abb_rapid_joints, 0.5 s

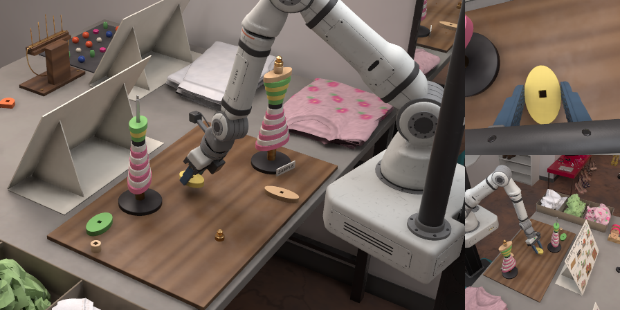R joints -32 45 122 -137 20 -17, 538 236 62, 51 4 -86, 7 -100 0, 45. Torso joints 600. Camera -638 1394 1144, 57 -63 -52, -73 -69 4
MoveAbsJ [-32.0,45.0,122.1,-136.9,20.3,-16.7], vmax, fine, tool0;
g_MoveTo 44.9;
Set_torso [600.1];

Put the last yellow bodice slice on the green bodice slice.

MoveAbsJ [-36.4,36.7,120.9,-93.7,22.0,-45.9], vmax, fine, tool0;
g_MoveTo 35.2;
